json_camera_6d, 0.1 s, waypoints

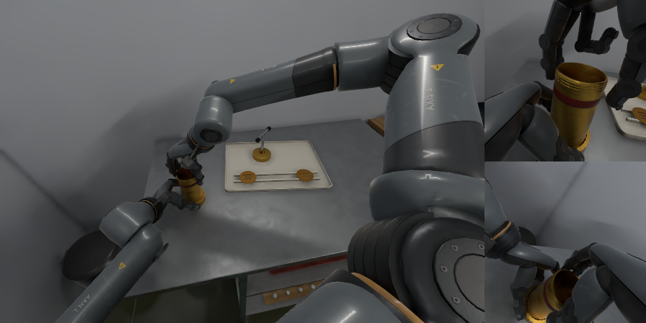R -153 39 552, 2 74 68, -87 -33 38, 64, tips 17 6 124, 27 86 125, 6 87 125, -13 40 67. L -157 106 612, 63 28 72, 44 63 -63, 63, tips 17 -6 124, 27 -82 124, 6 -89 125, -14 -43 57. Base. Head -32 42. Camera 1332, 0 -74 -67
{"right": {"position": [-0.153, 0.039, 0.552], "rotation": [-0.500, 0.592, -0.632, -0.866, -0.328, 0.377], "gripper": 0.064, "thumb": [0.017, 0.006, 0.124], "index": [0.027, 0.086, 0.125], "middle": [0.006, 0.087, 0.125], "ring": [-0.013, 0.040, 0.067]}, "left": {"position": [-0.157, 0.106, 0.612], "rotation": [0.635, -0.721, -0.276, 0.444, 0.634, -0.633], "gripper": 0.063, "thumb": [0.017, -0.006, 0.124], "index": [0.027, -0.082, 0.124], "middle": [0.006, -0.089, 0.125], "ring": [-0.014, -0.043, 0.057]}, "base": [0.000, 0.000, 0.000], "head": [-0.554, 0.738]}

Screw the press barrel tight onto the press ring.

{"right": {"position": [-0.153, 0.038, 0.554], "rotation": [-0.350, 0.631, -0.692, -0.937, -0.230, 0.264], "gripper": 0.051, "thumb": [0.017, 0.009, 0.124], "index": [0.027, 0.083, 0.125], "middle": [0.006, 0.083, 0.125], "ring": [-0.013, 0.040, 0.066]}, "left": {"position": [-0.158, 0.107, 0.614], "rotation": [0.637, -0.722, -0.270, 0.443, 0.629, -0.638], "gripper": 0.049, "thumb": [0.021, -0.046, 0.116], "index": [0.026, -0.067, 0.123], "middle": [0.006, -0.066, 0.119], "ring": [-0.013, -0.043, 0.057]}, "base": [0.000, 0.000, 0.000], "head": [-0.541, 0.739]}
